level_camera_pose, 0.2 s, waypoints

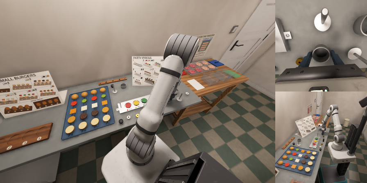R 271 664 509, 0 100 0, 94 0 34, 64. Base. Head -43 47. Camera 690, 0 73 68, 100 0 0
R568666377500600500594500534064 B500500500 E500500

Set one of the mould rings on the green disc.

R568666377500600501594500535048
